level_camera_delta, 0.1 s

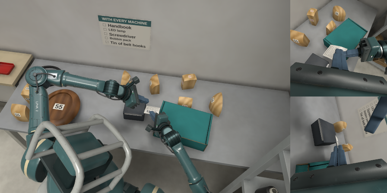R 50 975 596, -40 38 84, 8 -89 44, 0. L 17 890 619, 72 67 16, 20 2 -98, 0. Base. Camera 1964, 1 81 59, 100 -2 0

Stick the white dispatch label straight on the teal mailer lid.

R554498485503504499500 L549518506500504501501 B500500500
